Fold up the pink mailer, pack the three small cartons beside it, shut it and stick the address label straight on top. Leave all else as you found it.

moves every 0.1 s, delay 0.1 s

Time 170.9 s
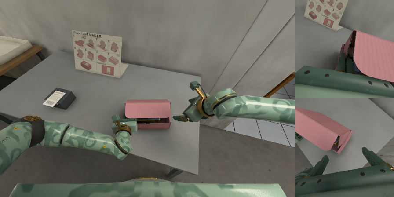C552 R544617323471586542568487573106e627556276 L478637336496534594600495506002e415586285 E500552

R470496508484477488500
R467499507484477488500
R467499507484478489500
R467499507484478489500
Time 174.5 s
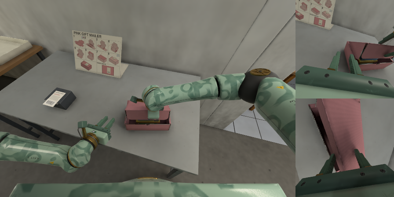C552 R511636332500594535500465594061e579559305 L458633323528535589596495472028e386570272 E500552

R500512497509500500505
R500512495504500500503
R501510495498500500500
R501507495490501500500
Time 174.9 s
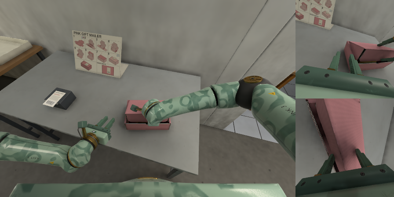C552 R511641330500588548500452588066e579564304 L458633323528535589596495472028e385570272 E500552

R501504494484501499509
R501503493481500499500
R500502492481500500512
R500503491482500500500e497495502
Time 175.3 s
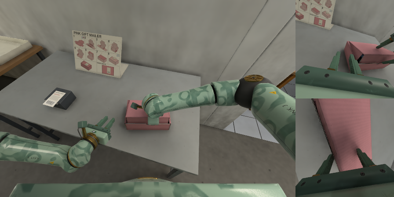C552 R512643328501596529500471596072e578563304 L458633323528535589596495472028e386570271 E500552

R500503491484500500500
R500506493487500500500
R500508495491500501500
R500509497494500500500
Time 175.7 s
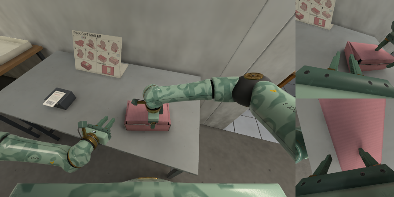C552 R512644325500600506500494600084e577562305 L458633323528535589596495472028e386570271 E500552

R500509498495500500500
R500507499
R501502500499500500460
R507486504499500499460
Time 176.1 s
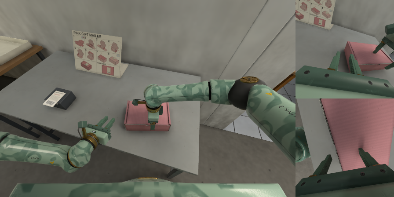C552 R512648324500600499500501600084e576565304 L458633323528535589596495472028e386570271 E500552

R515471509500500500460
R528472517500500500460
R539481524500500500467
R542485528
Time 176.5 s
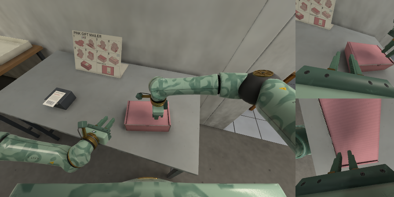C552 R519639328500600499500501600004e583559305 L458633323528534589596495472028e386570271 E500552

R543486528
R543486527
R540487525
R525492516
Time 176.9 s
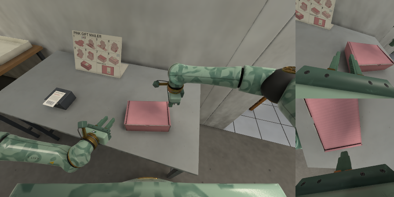C552 R538633341500600499500501600000e594555302 L458633323528535589596495472028e386570271 E500552

hold
hold
hold
hold
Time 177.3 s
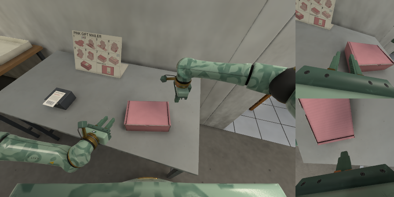C552 R544631345500600499500501600000e597554301 L458633323528535589596495472028e386570271 E500552

hold
B500503497
B501511488
B503522476
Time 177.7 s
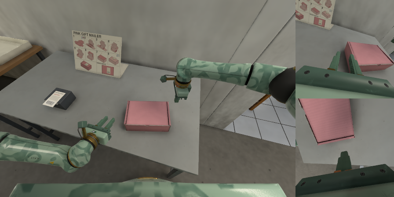C552 R544631345500600499500501600000e597554301 L458633323528535589596495472028e385570271 E500552

R498499500 B506533465
B507542456
B508547450
B509550446
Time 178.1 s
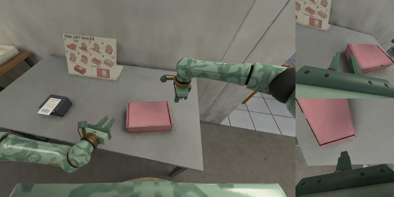C552 R544631345500600499500501600000e597554301 L458633323528535589596495472028e385570271 E500552

B508550447
B508548450
B507540457
B505532466
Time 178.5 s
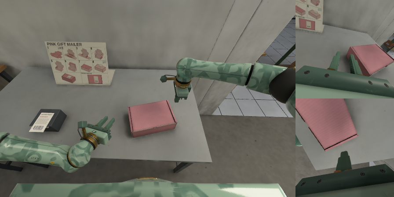C552 R544631345500600499500501600000e598554301 L458633323528535589596495472028e386570271 E500552

B503521478
B501510490
hold
hold
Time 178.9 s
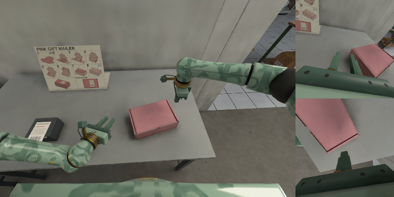C552 R544631345500600499500501600000e598554301 L458633323528535589596495472028e386570271 E500552

hold
hold
hold
hold
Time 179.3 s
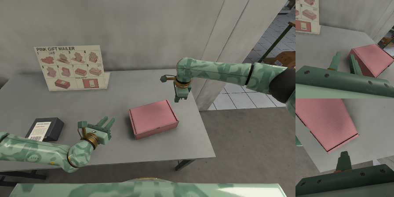C552 R544631345500600499500501600000e597554301 L458633323528535589596495472028e386570271 E500552

L477498491504503509500e484492481
L453497483507507519500e470482461
L444496479508508522500
L446496479508508521500e476475460
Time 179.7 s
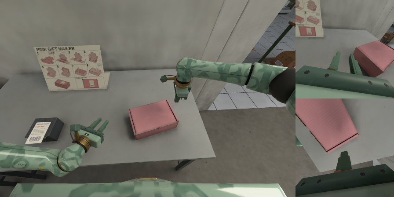C552 R544631345500600499500501600000e597554301 L447632320528534590594510467028e379566263 E500552

L447497480508508522500
L447497480509507522500
L446496481509507521500
L446497480508508521500
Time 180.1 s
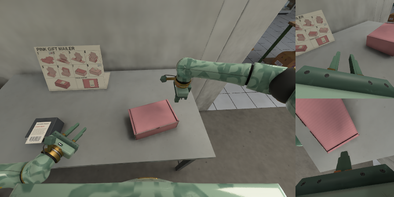C552 R544631345500600499500501600000e597554301 L424631311527532591580545460028e370554246 E500552

L446497480508508522500
L447497480508507522500
L447496480509508522500
L447496480509508521500
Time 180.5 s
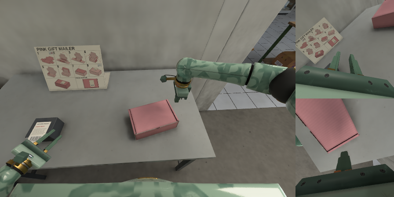C552 R544631345500600499500501600000e597554301 L399630302527530591555573460028e367545234 E500552

L447497480508507521500
L447497480508507521500
L447497480508507521500
L451497482508507520500
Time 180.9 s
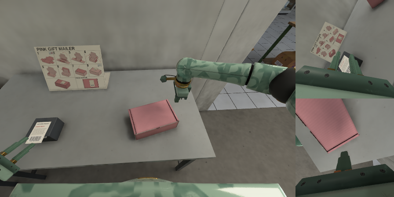C552 R544631345500600499500501600000e597554301 L376628293529528592523591465028e367542230 E500552

L471498490505504512500
L492499497
hold
hold
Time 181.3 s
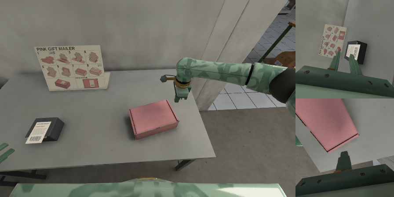C552 R544631345500600499500501600000e597554301 L362627288530527592502596471028e367544231 E500552

hold
hold
L499500501
hold
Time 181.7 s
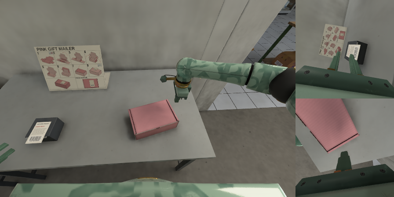C552 R544631345500600499500501600000e597554301 L362627288530527592503596471028e367544231 E500552

hold
hold
L500520502505500501500e504530517
L500540505509501501500
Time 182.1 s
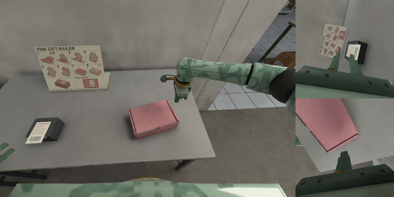C552 R544631345500600499500501600000e597554301 L361628288529525592502596473028e367544231 E500552

L502542508509501501500
L503531511508500501500
L505519513
L506509516
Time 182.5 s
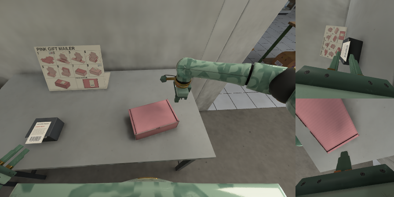C552 R544631345500600499500501600000e597554301 L363644292531514594501599485028e373568240 E500552

L505504518
L504502518
L503501511
hold
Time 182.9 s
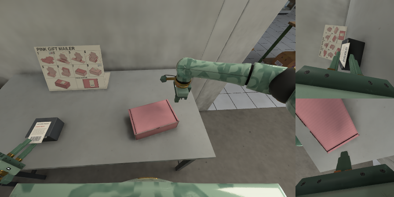C552 R544631345500600499500501600000e597554301 L365646300530514594501599485028e375571243 E500552

hold
L499499499500500500472
hold
hold
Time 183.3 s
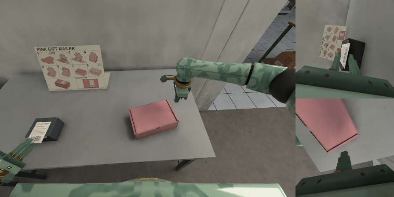C552 R544631345500600499500501600000e597554301 L365646300530514594501599485008e375571244 E500552

hold
hold
L501496498
L501491496
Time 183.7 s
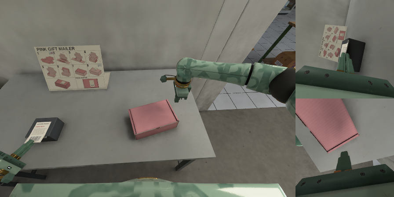C552 R544631345500600499500501600000e597554301 L365646300530514594501599485000e375571244 E500552

L501482492
L500472490
L501461488
L502455486
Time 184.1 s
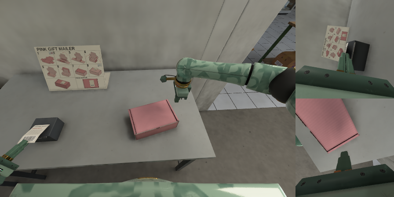C552 R544631345500600499500501600000e597554301 L365636296530515594501599484000e371562241 E500552

L502470490
L501489497
hold
hold
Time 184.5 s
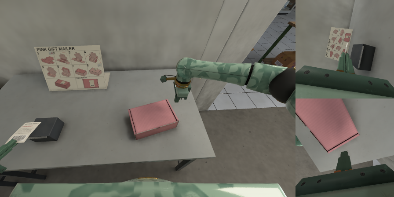C552 R544631345500600499500501600000e597554301 L365626293530515594501599484000e367548235 E500552

L525499505501500500500
L549499511501499500500
L557498513
L558498513500499500500
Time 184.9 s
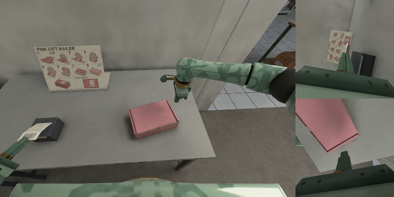C552 R544631345500600499500501600000e597554301 L379626297529514595501599485000e367547234 E500552

L558498513
L558498513
L557499513500499500500
L559499513e505519519
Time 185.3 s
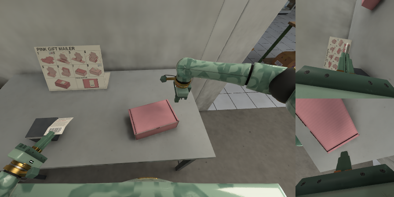C552 R544631345500600499500501600000e597554301 L405625303527514595501599485000e368549236 E500552

L558499513e507521523
L557499513500500500500
L557499512499499500500
L557499512
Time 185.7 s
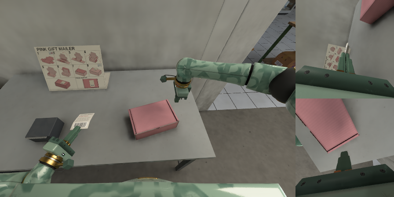C552 R544631345500600499500501600000e597554301 L430625309526514595501599485000e371560246 E500552

L557499513500499500500e523535528
L557499513e527535529
L557499512e531534527
L557499512500499500500e536534525
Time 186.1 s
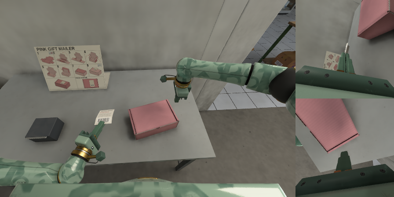C552 R544631345500600499500501600000e597554301 L456625314525515596501599484000e381575257 E500552

L557499512e540533522
L557499512e543531520
L557499512499499500500e546528518
L557501512499498500500e551526515
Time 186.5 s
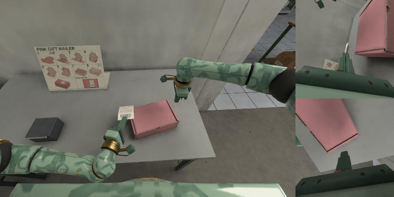C552 R544631345500600499500501600000e597554301 L482625320523515596501599484000e399589268 E500552

L556503512500494500500e558527509
L554505511500490500500e566528501
L553507511500488500500e571523495
L549507510500489500500e569515493
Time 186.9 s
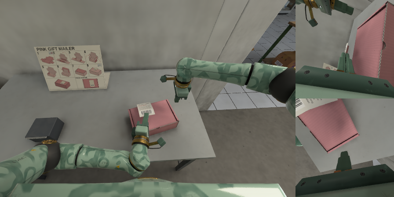C552 R544631345500600499500501600000e597554301 L507627326512515598503599484000e425602272 E500552

L530504505499493499500
L509502501
L499501499500500500500
hold
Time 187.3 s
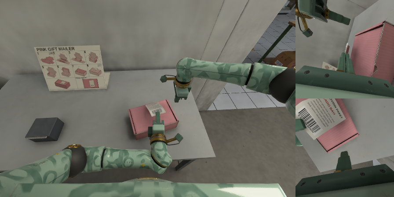C552 R544631345500600499500501600000e597554301 L517629328503516599505599484000e445606269 E500552

R497500500500499500500 L500501500
R478502500500493500500 L501508499500501500500
R457505499500488500500 L501515497500502500500
R448506499500485500500 L499517497
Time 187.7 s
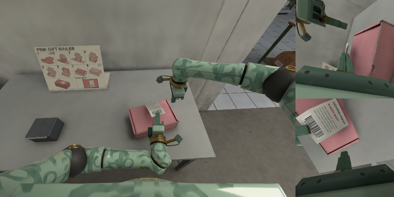C552 R537632345500600499493501600000e593554302 L517631328504516599505599484000e444606269 E500552

R449506499500485500500 L499515499
R456510499500487500500 L501514498
R465515499501490500500 L501513496
R480522500501494501500 L501512495
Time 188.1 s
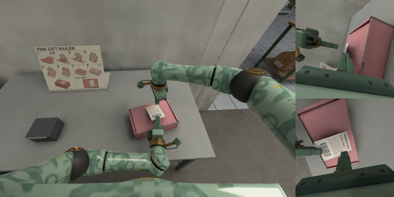C552 R516636344501600498472502596000e575559306 L518638327505516599505599484000e446607267 E500552

R493527500 L502510495
R500523500 L502505497
R501515500
R501510500
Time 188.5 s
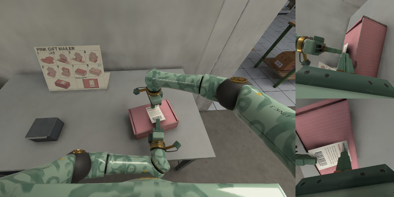C552 R513646344500600499469501595000e567565304 L518642325505516599505599484000e448608266 E500552

R500507500
hold
hold
L500497499500500500513
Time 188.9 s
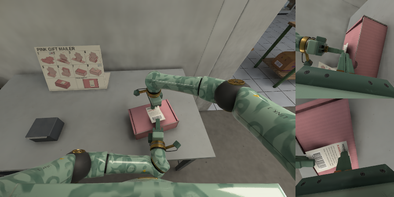C552 R513647345500600499469500595000e567567304 L518642326505516599505599484000e448608266 E500552

L500494498
L502494492
L505496485500501500500e500502497
L507496483500507500500
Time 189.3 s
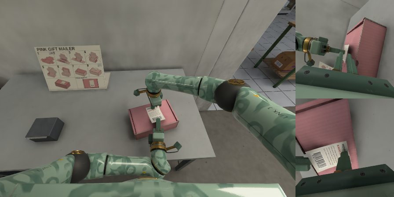C552 R513647345500600500469500595000e567567304 L519640323505516599505599484013e447608265 E500552

L503493483500513500500
R501498498 L484487483500516500500
R502492494 L464482483500518500540
R506492482e519491502 L455479484501518500540e430470519
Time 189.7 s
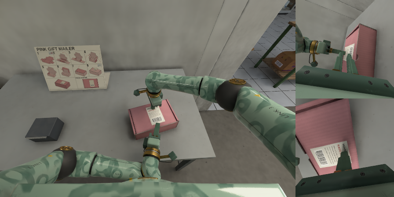C552 R513646344500600499469501595000e567567304 L515635315525516595501599483014e437606268 E500552

R510496471 L454480484501516500532e435463516
R509503477 L452482484501513500500e439462507
R504507490 L451483485501510499500e444462498
R500508496 L449485487500509499500e447460492
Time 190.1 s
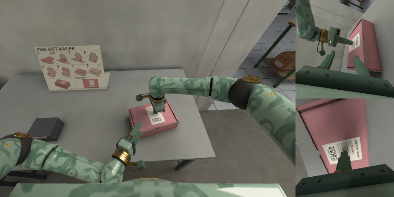C552 R516646335500600500469500595000e576564304 L494627308546516588497599484059e407592274 E500552

R500507499 L452487488500508500500e451460485
R500504499 L471491492e471476486
hold
R501498497 L499500501
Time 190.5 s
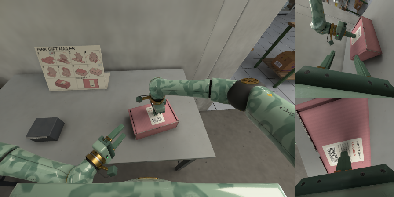C551 R516648335500600500469500595000e576566304 L479622303553516583496599484059e389577269 E500552

R502492493
R505491483
R509496475
R507503481 L501499499500501500500
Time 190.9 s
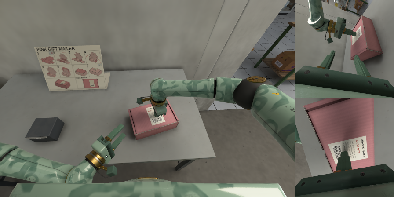C552 R518645329500600499469501595000e579564304 L478622303553515583496599484059e388577269 E500552

R503508491
R501509497
R500507499
R500505499
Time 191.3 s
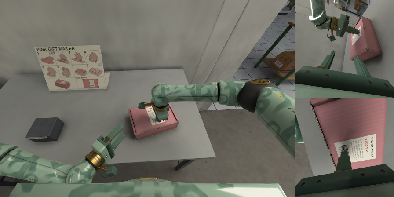C552 R519648326500600499469501595000e582566302 L479622303554516583496599484059e388577269 E500552

hold
hold
R508483500500500499540
R518462502500500499540 L500500500
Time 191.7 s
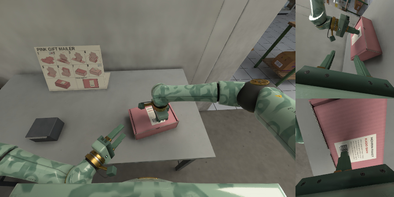C552 R520647325500600499469501595000e582566302 L479622303554515583496599484059e388577269 E500552

R534459507500500500540
R550469509499500501521
R557473511
R558474511
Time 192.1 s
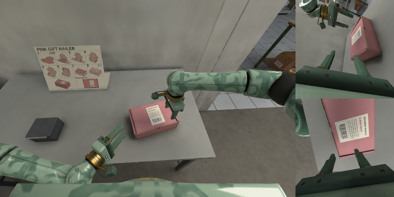C552 R537632329500600499469500595060e597556301 L479622303554515583496599484059e388577269 E500552

R557474511
R554475510
R533484505
R511494502
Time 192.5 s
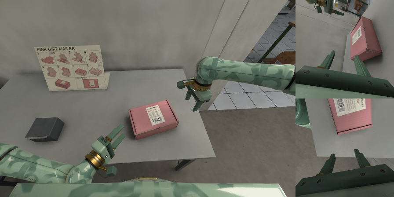C552 R560621333499600499469501595060e615548291 L478622303554515583496599484059e388577269 E500552

hold
hold
hold
hold
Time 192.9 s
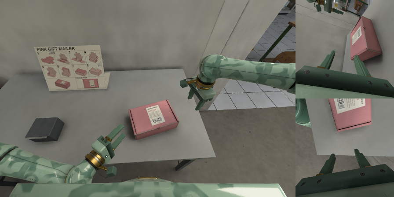C552 R561621334500600499469501595060e616547290 L479622303554515583496599484059e388577269 E500552

hold
hold
hold
hold
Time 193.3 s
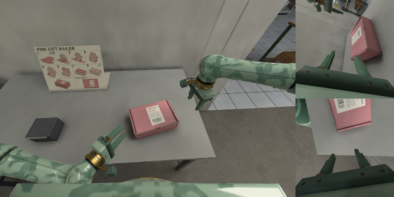C552 R561621334500600499469501595060e616547290 L479622303554515583496599484059e388577269 E500552

hold
hold
hold
hold
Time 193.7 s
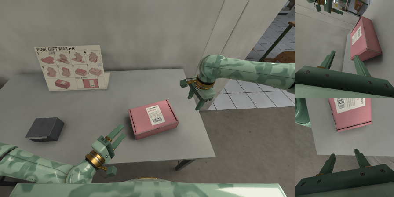C552 R561621334500600499469501595060e616547290 L479622303554515583496599484059e388577269 E500552

done
